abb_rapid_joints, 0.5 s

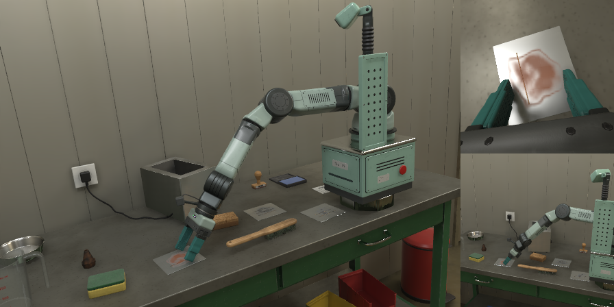R joints -76 81 24 59 -75 13 -129, 27 714 920, -1 60 -80, 100 2 0, 70. Camera -965 1004 1477, 87 -42 -25, -45 -89 -9
MoveAbsJ [-75.7,81.4,24.4,58.9,-75.1,13.1,-128.7], vmax, fine, tool0;
g_MoveTo 69.8;

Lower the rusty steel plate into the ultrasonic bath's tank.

MoveAbsJ [-87.8,76.2,7.5,67.3,-88.7,4.3,-97.9], vmax, fine, tool0;
g_MoveTo 70.0;
